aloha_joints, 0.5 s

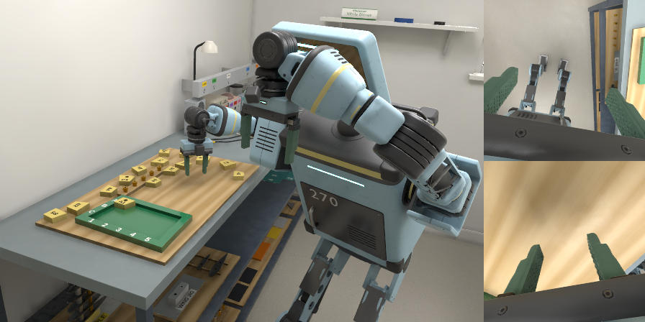R joints -46 44 89 129 -92 104 -74, 151 -572 919, 1 0 -100, -92 39 -1, 56. L joints 150 1 -73 69 -65 115 -101, 431 -35 1225, 1 0 -100, 0 -100 0, 110. Torso joints 380. Base. Camera 1066 452 1513, -70 -61 -37, -67 74 6
[2.617, 0.010, -1.271, 1.200, -1.135, 2.013, -1.771, 1.00, -0.805, 0.766, 1.554, 2.251, -1.608, 1.809, -1.298, 0.51, 0.380, 0.000, 0.000, 0.000]

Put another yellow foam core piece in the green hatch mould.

[2.618, 0.010, -1.271, 1.198, -1.135, 2.014, -1.772, 1.00, -0.852, 0.262, 1.673, 2.385, -1.590, 1.831, -1.313, 0.51, 0.380, 0.000, 0.000, 0.000]
